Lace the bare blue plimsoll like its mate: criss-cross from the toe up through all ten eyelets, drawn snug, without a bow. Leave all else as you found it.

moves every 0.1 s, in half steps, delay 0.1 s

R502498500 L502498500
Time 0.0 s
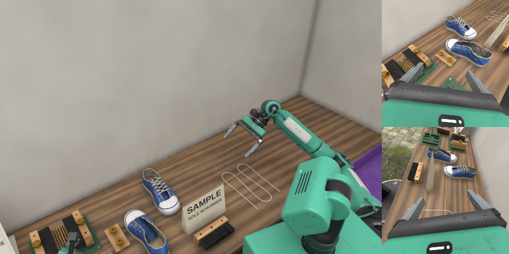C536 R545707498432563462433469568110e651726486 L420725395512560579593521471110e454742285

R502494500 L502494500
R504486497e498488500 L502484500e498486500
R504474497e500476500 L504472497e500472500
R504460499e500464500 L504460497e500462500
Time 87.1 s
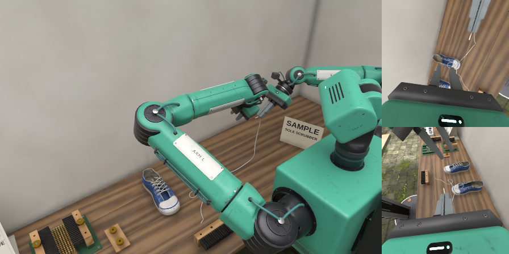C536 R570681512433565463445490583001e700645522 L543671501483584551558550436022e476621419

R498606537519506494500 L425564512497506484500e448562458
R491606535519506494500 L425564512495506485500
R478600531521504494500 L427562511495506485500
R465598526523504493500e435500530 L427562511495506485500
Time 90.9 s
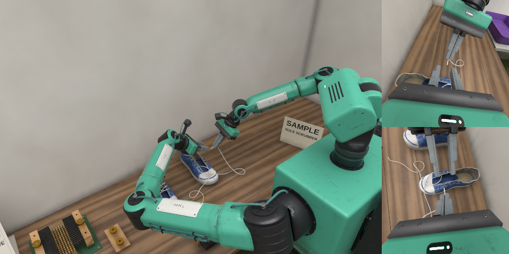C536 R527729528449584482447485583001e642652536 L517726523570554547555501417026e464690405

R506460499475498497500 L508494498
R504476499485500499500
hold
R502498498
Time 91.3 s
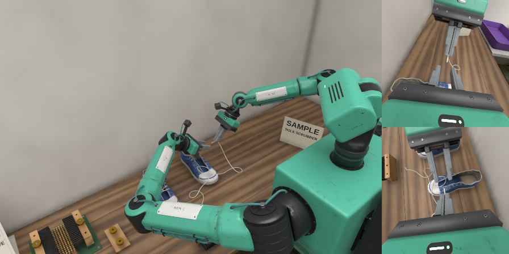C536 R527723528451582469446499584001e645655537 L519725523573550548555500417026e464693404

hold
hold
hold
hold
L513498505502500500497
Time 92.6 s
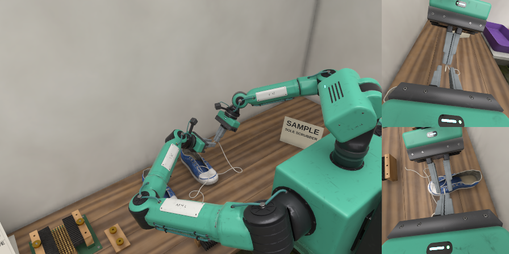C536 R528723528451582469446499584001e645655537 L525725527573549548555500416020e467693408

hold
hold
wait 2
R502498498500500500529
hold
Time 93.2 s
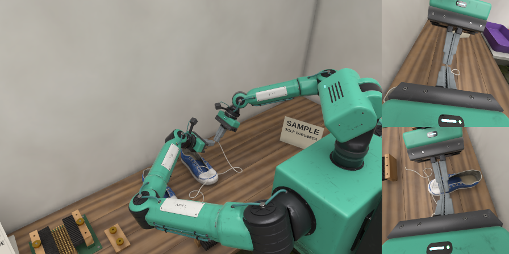C536 R528723528451582469446499584001e645655537 L525725527573549548555500416002e467693408

hold
hold
R500500498497498505500
R500500498491498514500
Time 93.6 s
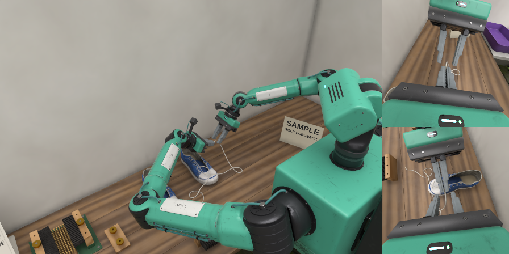C536 R528723528451582469446499584029e645655537 L525725527573549548555500416002e467693408

R502502498484498522500
R502502498483498526500
R500500498483498526500
R500498500484498524500
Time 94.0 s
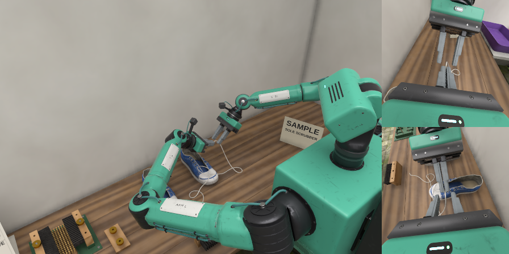C536 R527723528441570461445500583029e650664537 L525725527573549548555500416002e467693408

R502500498487498517500
R502500498
R500498498498500502500
hold
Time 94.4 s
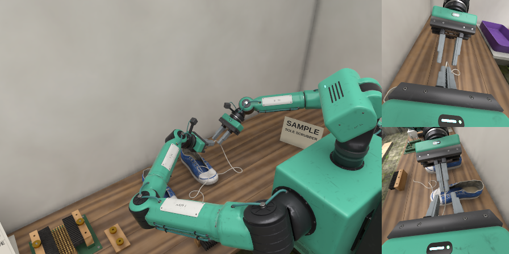C536 R527724528433559454444500583029e654673536 L525725527573549548555500416002e467693408

R501498496500500500470
hold
hold
R500498498
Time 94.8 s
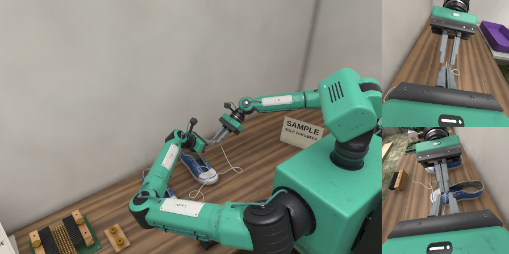C536 R527723528433558454444500583006e654673536 L525725527573549548555500416002e467693408

hold
hold
hold
hold
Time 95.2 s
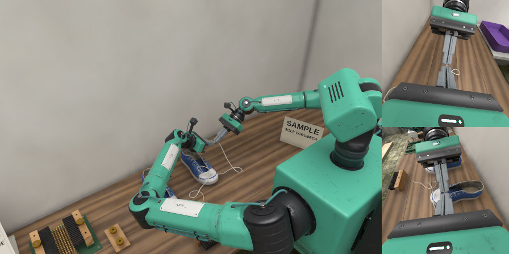C536 R527723528433559454444500583001e654673536 L525725527573549548555500416002e467693408

hold
L497498495500500500513
L494498493500500500520
L487498488
L483498485
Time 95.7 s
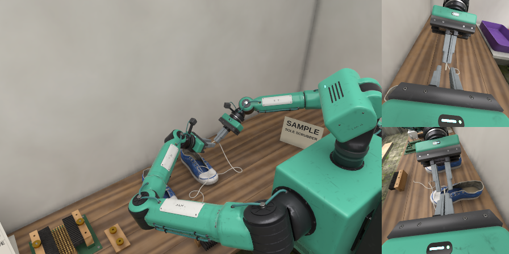C536 R527723528433559454444500583001e654673536 L524725526573549548555500416022e467693408

L487496488
hold
hold
hold
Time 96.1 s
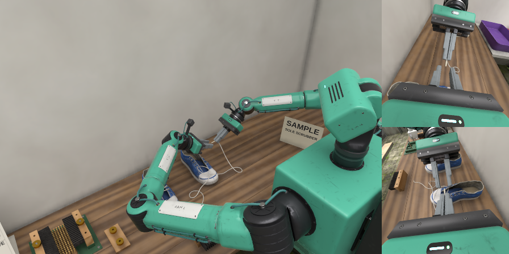C536 R527723528433559454444500583001e654673536 L522724525573549548555500416022e465693406

hold
hold
R503510495512502498500 L476502495495500507500
R507522492523506495500e499468504 L449506490491500514500
R506526491527506492500 L421510486488500519500
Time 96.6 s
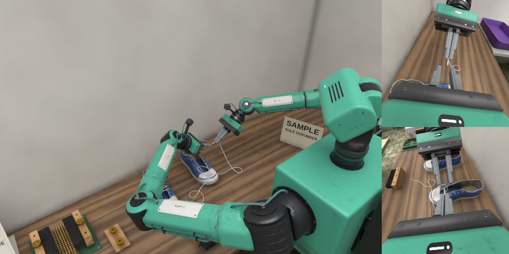C536 R528726527433562459445496583001e654672536 L518725524571553547555500416022e465692406

R508528490531506492500 L407516485484500524496
R508530490533506491500 L416526489481500528500
R509530492531506492500 L445540493481500528491
R509530492531506492500 L494554501483500526500
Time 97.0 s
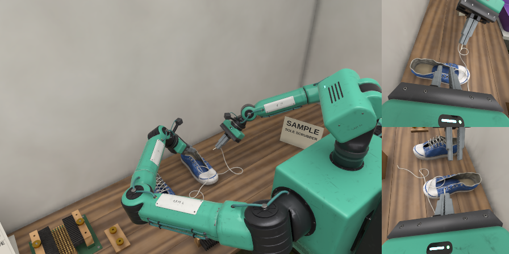C536 R529732526436573477448480583001e653662537 L500730522559570539555500416009e463684407

R509528492531506492500 L532564508484500524493
R508528490531506493500e465464497 L544556507489500517500
R506530491531506493500e473506499 L536538505494498511500e516496529
R494534493529506492500 L523520501e510496520
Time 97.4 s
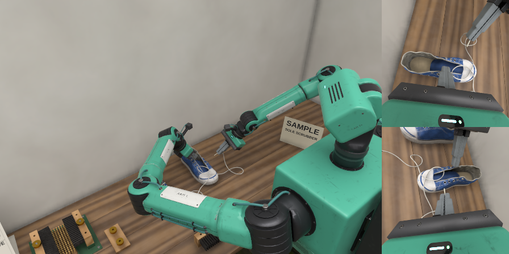C536 R531739524440580498450464579001e646651536 L506743523548582532555500416000e466683414

R481534496527506492500 L508502500e506500511
R471530500522506496500 Le506506507
R469522500514504497500
R484512499
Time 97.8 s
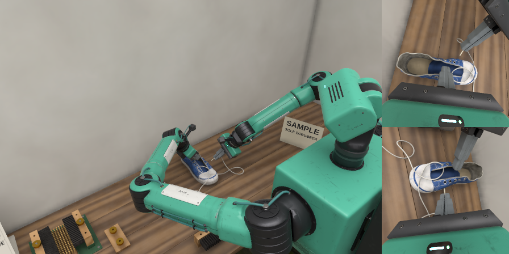C536 R526747524444581515451453573001e638657536 L507745524547583531555500417000e467682415

hold
R502496498
hold
hold
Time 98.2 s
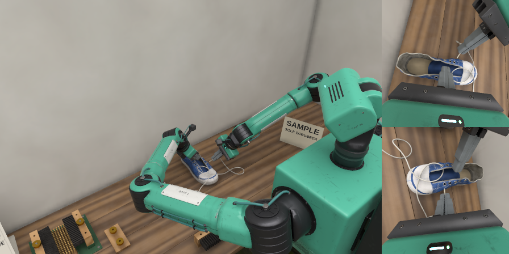C536 R525748524444582516451452573001e635658536 L507744524547583531555501417000e467682415

hold
R493500497504502497500
R489500496507504494500
R489502494505504495500
R491502496
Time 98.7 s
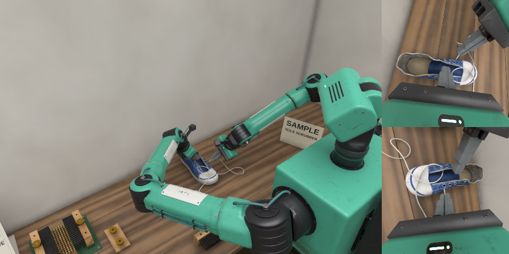C536 R524748524446582519451452572001e632658535 L507744524547583531555500417000e467682415

R493504497
R495502497
R495502497
R493504495
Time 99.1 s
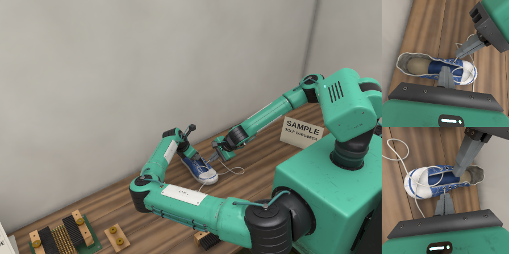C536 R522749523447583520451452573001e630659535 L507744524547583531555500417000e467682415

R489508494
R487510497
R489508498
R493504497
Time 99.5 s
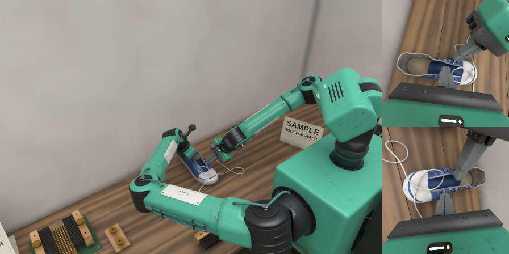C536 R519751523447583520451452572001e627661534 L507744524547583531555500417000e467682415

hold
hold
hold
hold
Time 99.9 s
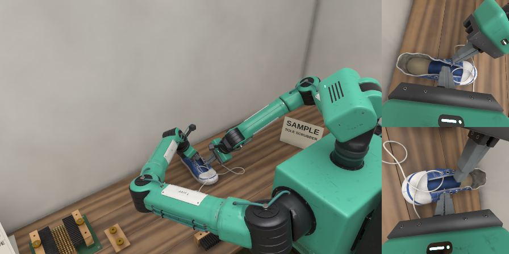C536 R518751523447583520451452572001e626661534 L507744524547583531555501417000e467682415

hold
R500500498 L502504502492500510500
R497502496 L501510504484500522500
R498502498 L502512508481500528500
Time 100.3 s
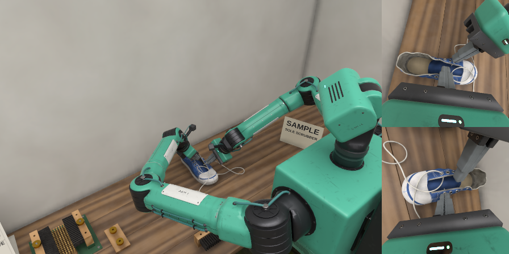C536 R518752523447583520451452572001e626662534 L507745524545585529555500417000e468681417

R498502498 L499514506480500531500
L499514504480500531500
L499514504479500529500
L502516500479500529500
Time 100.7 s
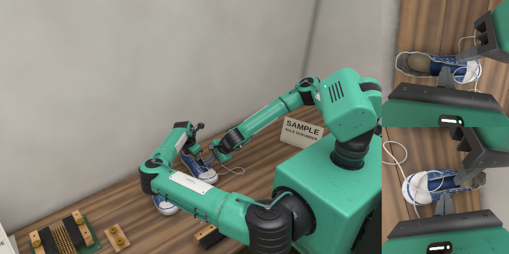C536 R518752523447583519451452572001e626662534 L507748526525596516555500416000e474674427

L507520492481500528500
L509516486486500523500
L512510479491500516500
L513504475
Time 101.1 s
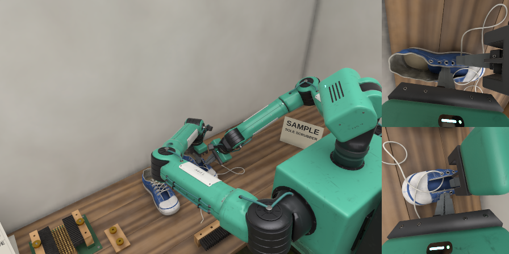C536 R518752523447583519451452572001e626662534 L508753525505600503555500416000e482671436

L516500476498500502512
L509498484
hold
hold
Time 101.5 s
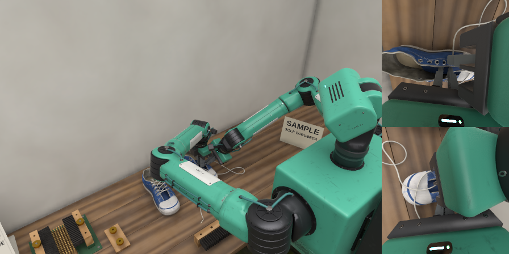C536 R518752523447583519451452572001e626662534 L511753521501600501555501416012e481670435

hold
hold
hold
hold
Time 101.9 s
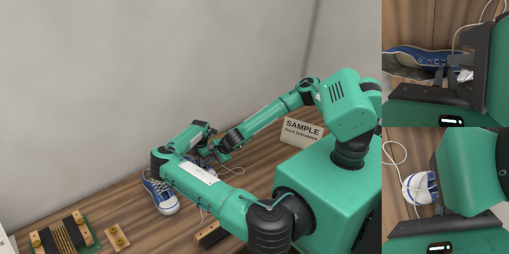C536 R518752523447583519451452572001e626662534 L511753521501600501555500416012e481670435

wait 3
L500502498
hold
L502502498
L502502498
